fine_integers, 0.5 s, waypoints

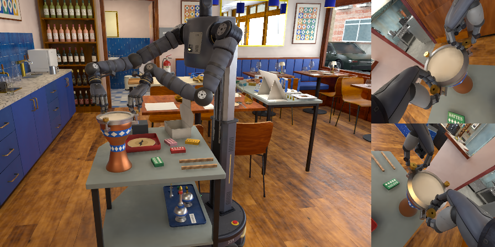R 625 -93 296, 0 0 -100, 5 100 0, 20, tips 15 29 124, 24 64 125, 7 64 125, -10 43 57, -22 42 52. L 494 28 300, 0 0 -100, -93 -38 0, 20, tips 15 -30 124, 23 -65 125, 6 -65 125, -10 -43 56, -22 -42 51. Base. Camera 1028 1344 666, -51 -81 -30, -85 53 0
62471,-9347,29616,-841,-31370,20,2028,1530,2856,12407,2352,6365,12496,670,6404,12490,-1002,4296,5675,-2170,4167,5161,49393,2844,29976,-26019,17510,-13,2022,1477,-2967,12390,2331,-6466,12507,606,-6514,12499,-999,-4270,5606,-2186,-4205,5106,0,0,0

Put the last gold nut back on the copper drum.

62468,-9335,29611,-834,-31372,27,652,1523,3227,12342,2336,6130,12430,671,6269,12467,-997,4181,5875,-2093,4054,5344,49408,2841,29908,-23610,20629,-40,524,1572,-4019,12091,2329,-6064,12406,607,-5870,12263,-1003,-4230,5625,-2145,-4192,5119,2,0,-3
